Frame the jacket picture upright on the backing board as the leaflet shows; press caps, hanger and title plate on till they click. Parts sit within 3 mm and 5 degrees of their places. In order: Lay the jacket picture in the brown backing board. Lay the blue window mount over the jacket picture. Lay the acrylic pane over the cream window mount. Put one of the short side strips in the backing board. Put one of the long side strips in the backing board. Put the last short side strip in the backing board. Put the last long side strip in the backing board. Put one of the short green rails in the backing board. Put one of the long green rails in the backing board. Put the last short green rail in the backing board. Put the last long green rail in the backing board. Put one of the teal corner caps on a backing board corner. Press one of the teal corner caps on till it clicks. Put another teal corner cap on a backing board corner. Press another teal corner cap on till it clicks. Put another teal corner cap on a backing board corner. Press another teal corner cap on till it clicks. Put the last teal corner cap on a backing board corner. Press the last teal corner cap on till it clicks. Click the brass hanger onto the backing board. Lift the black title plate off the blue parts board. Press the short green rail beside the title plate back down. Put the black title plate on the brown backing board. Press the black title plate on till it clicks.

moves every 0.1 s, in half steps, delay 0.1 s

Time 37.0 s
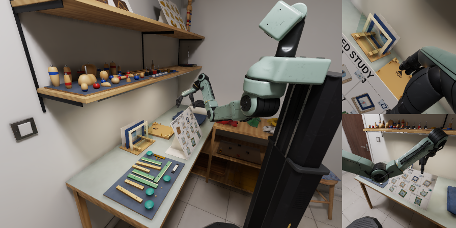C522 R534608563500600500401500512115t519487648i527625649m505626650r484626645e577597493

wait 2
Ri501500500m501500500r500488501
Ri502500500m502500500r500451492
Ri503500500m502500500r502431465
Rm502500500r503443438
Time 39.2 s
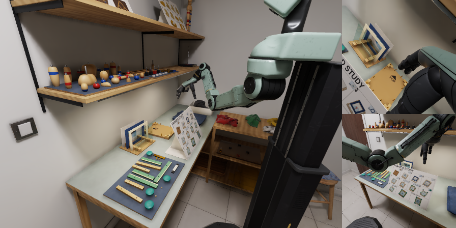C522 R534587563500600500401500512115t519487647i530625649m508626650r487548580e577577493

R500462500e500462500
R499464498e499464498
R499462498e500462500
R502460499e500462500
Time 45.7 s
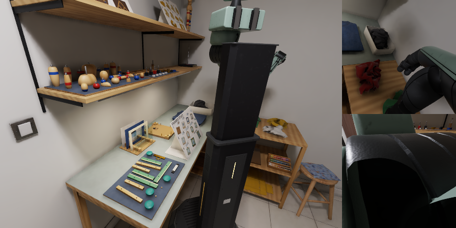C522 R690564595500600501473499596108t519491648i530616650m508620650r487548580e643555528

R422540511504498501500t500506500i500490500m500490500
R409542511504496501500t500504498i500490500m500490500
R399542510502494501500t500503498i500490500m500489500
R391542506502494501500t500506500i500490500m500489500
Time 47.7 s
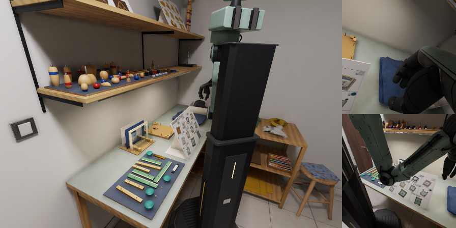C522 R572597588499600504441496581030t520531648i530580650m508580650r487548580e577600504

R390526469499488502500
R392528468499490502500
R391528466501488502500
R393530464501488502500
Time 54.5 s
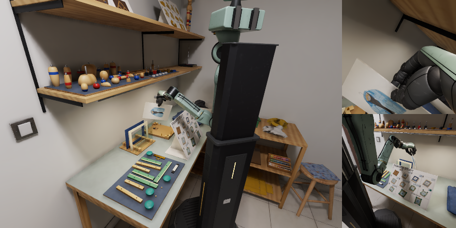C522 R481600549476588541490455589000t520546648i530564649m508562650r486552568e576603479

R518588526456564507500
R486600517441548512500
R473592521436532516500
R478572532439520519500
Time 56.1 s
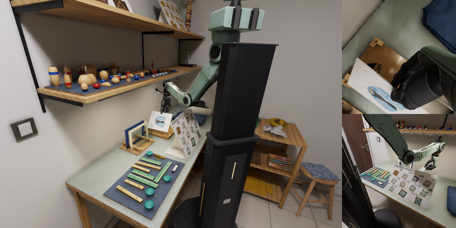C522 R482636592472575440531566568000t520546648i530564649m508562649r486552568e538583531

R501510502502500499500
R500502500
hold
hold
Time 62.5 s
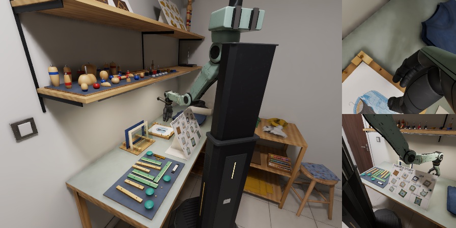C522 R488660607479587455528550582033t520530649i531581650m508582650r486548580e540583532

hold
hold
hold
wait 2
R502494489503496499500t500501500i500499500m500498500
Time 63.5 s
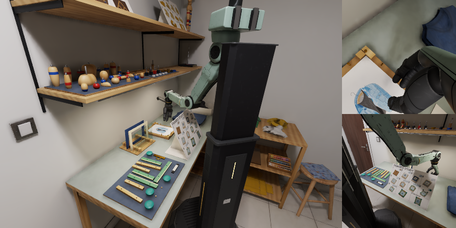C522 R489656601483589457522546586031t520531649i531580650m508580650r486548580e542587527

R497460429511470497500
R496456419513466498500
R495454414513464498500
R487452407515460497500
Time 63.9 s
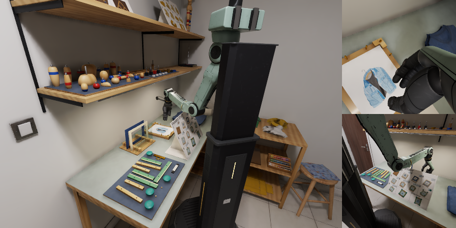C522 R489647585494593464501536593030t520531649i531580650m508580650r486548580e547595511

R481450401517456498500
R470450397518454501500
R459452400519452504500
R443460407518452506500
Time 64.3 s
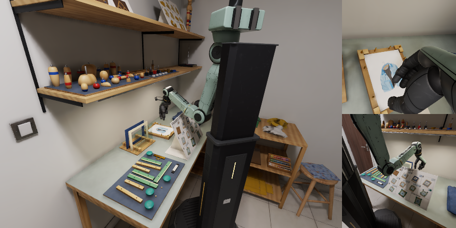C522 R484636564504598479470521593030t520531649i531580650m508580650r486548580e554601495

R427468414516452509500
R414476425514454508500
R406486434511458509500
R403492444508462509500
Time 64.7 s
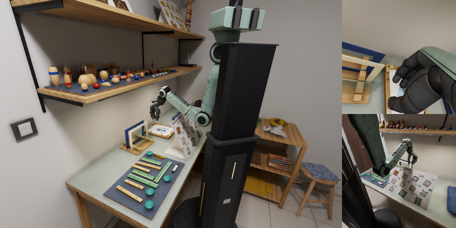C522 R468629546504600494439507579030t520531649i531580650m508580650r486548580e557602488

R405498452508466509500
R412500461507470508500
R420502467505474507500
R428502477503480506500
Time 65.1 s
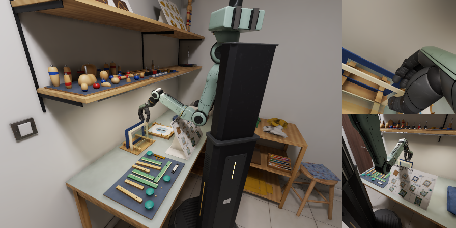C522 R448629537500600500421500562030t520531649i531580650m508580650r486548580e551601489

R436504484503484506500
R443504490503486506500
R455506495502490504500
R466506499501494503500
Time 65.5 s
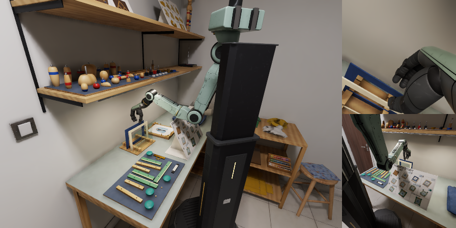C522 R435630533496600503415495552030t520531649i531580650m508580650r486548580e543599491

R475504504501496503500
R485502505
hold
hold
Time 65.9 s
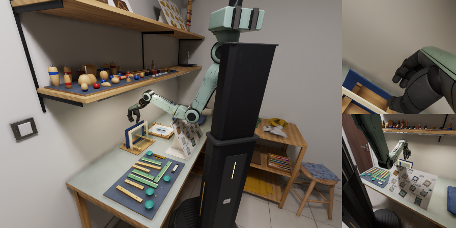C522 R430631534496600503413495550030t520531649i531580650m508580650r486548580e539598492

hold
R501512498t500503500i500497500m500497500
R501526498498498499500t500506500i500494500m500494500
R501532498i500494500m500494500
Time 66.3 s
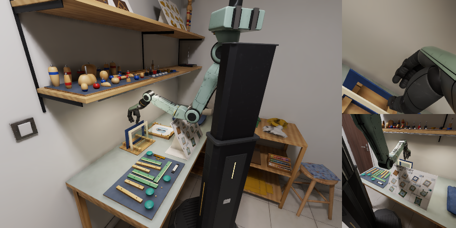C522 R430633534495600503413495550027t520533649i531579650m508579650r486548580e540598492

R500530500t500505500i500494500m500494500
R501528498t499505500i500494500m500494500
R500522500t499505500i500494500m500494500
R500514500t500505500i500494500m500494500
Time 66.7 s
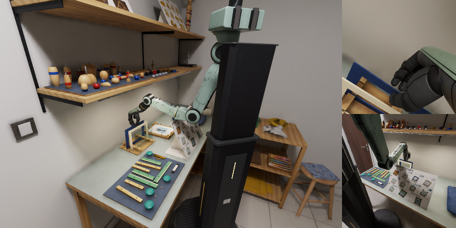C522 R430639533496600502413495549012t519539649i531571650m508570650r486548580e540598491

R500506500t500506500i500494500m500494500
Rt500506499i500494499m500494499
Rt500506499
Rt500504499
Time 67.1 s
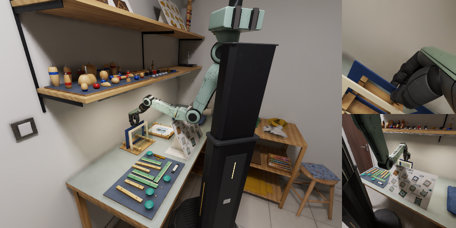C522 R430641533496600502413495549000t519545649i531564650m509564650r486548580e541598491

Rt501509497i499496499m499496498r500500497
Rt502515494i498493497m499493496r500500496
Rt502516494i498492497m499492496
Rr500500496
hold
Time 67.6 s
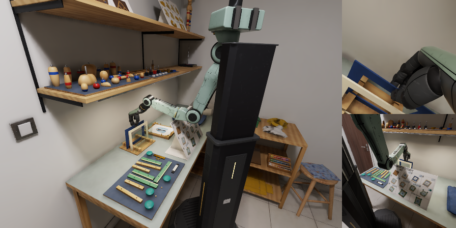C522 R430641533496600502413495549000t520546648i531563650m508563650r486548576e541598491

R500498500r500501497
R500488500r500501497
R502474501
R501458505498500499500r500501497
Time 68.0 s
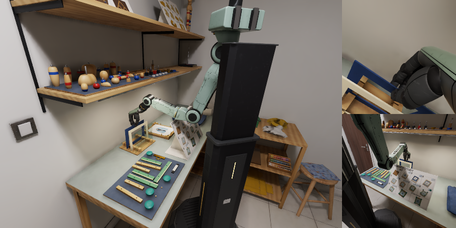C522 R430639533496600502413495549000t520546648i531563650m508563650r486549571e541598491

R505448512500502500500
R515446530502508504500
R531452550506518506500r500501498
R551464564506540506500
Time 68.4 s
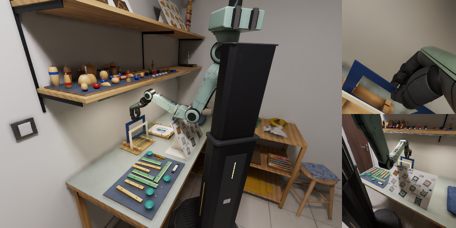C522 R433628538494600504415493553000t520546648i531563650m508563650r486550569e540598492

R567478569505560503500
R571490564504572500500
R571496557504576498500
R568502551502578497500
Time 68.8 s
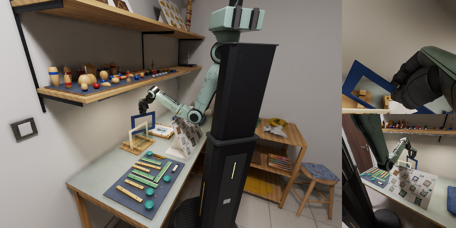C522 R447623553494599509448489585000t520546648i531563650m508563650r486551567e544599492

R566506545500578496500
R565510540497578498500
R563514539493576500500
R566518550483572502500
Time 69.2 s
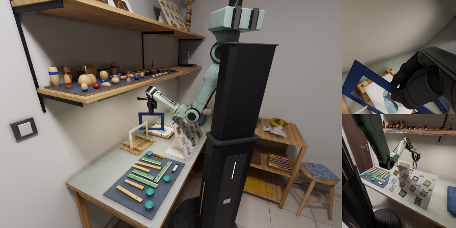C522 R462625563500600508504492600000t520546648i531563650m508563650r486551567e540598493

R569524561471562506500
R556528567461538512500
R542528568453512517500
R534524566451502520500
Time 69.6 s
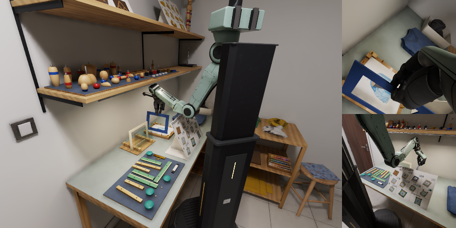C522 R474631575493598484540518590000t520546648i531563650m508563650r486551567e536594504

R529520561452500523500
R525512556456500521500
R524500558459500518500
R520500549470502515500
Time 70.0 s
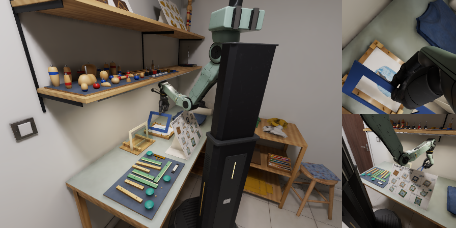C522 R480634587478584450534555577000t520546648i531563650m508563650r486551567e537588521

R515514534483502509500
R511524518491500504500
R503524506
R500516500
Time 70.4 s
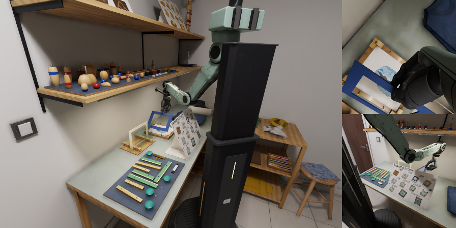C522 R482637593473575439531567568000t520546648i531563650m508563650r486551567e538582533

hold
R500502500
hold
hold
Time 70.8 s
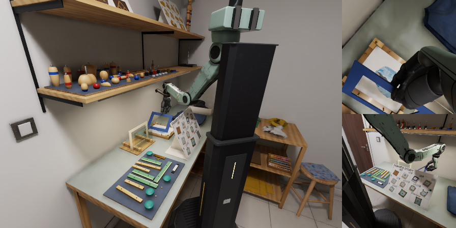C522 R482639593473575440531566568000t520546648i531563650m508563650r486551567e538582532

hold
R500502500505500499500
R500506500511502497500
R500510500516502496500
R500514500517500494500
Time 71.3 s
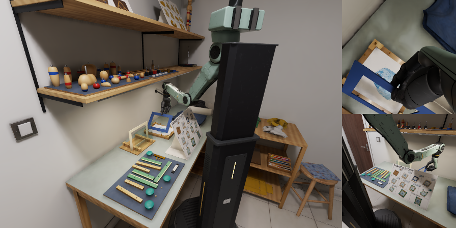C522 R482639594474578443532563571000t520546648i531563650m508563650r486551567e538584531

R500516500512500495500
R500518500i498492497r500501500
R500516500
R501514503
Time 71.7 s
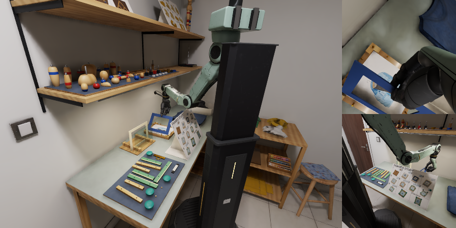C522 R482643594476583450534555576000t520546648i531563650m508563650r486551567e538586527

R504514509
R509518517
R512526523
R513532526
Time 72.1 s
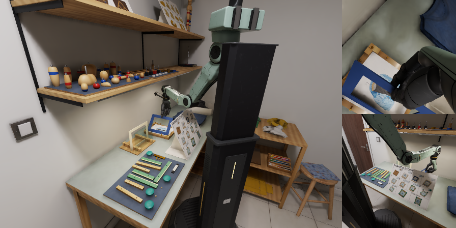C522 R483647596476583450534556576000t520546648i531563650m508563650r486552567e538585528

R511536525
R510538519
R506534513
R505524507t501514496i497491497
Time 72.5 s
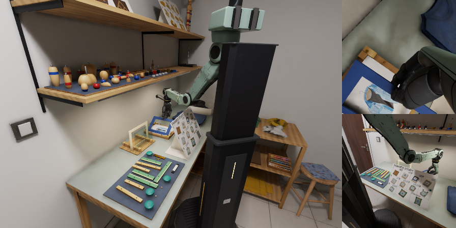C522 R485655601476583449534556576000t520547648i531564650m508564650r486552567e538583532

R502512504
hold
hold
Ri498489495m499491495
